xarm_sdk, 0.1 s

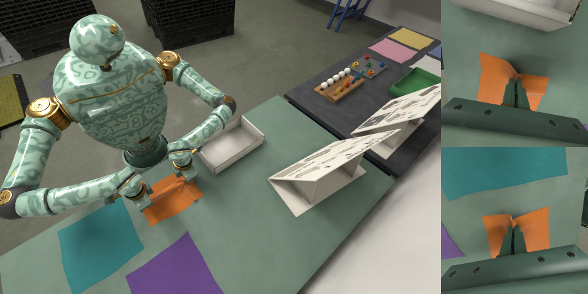R 489 -132 46, 0 1 -100, -100 1 0, 3. L 494 54 44, 0 0 -100, 100 0 0, 3. Base. Camera 871 -67 818, -45 35 -82, 61 79 0
right.set_servo_cartesian([489.3, -131.8, 45.9, 179.9, 0.3, -90.4])
right.set_gripper_position(19)
left.set_servo_cartesian([494.2, 54.5, 44.0, 179.7, -0.1, 90.0])
left.set_gripper_position(20)
base.move(0.0, 0.0, 0.0)

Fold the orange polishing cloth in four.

right.set_servo_cartesian([489.7, -132.0, 60.6, 179.8, 0.2, -90.4])
right.set_gripper_position(0)
left.set_servo_cartesian([494.5, 55.4, 59.3, 179.8, -0.2, 89.9])
left.set_gripper_position(1)
base.move(0.0, -0.1, 0.0)
